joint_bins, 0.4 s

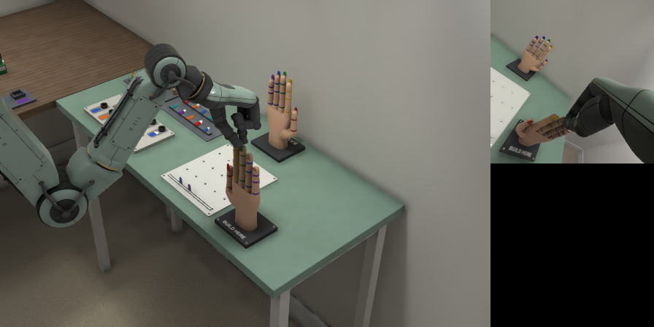R joints -1 16 125 -5 -95 -12, 626 2 249, 16 -18 -97, 98 13 14, 0, tips 20 45 149, 22 62 150, 8 52 81, -13 50 72. Torso joints 650. Base. Camera 159 -1067 1066, 32 73 -60, 91 -41 0

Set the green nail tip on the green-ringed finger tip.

128 128 127 128 129 128 0 128 128 128 128 128 128 128 128 128 128 128 128 128 128 128 128
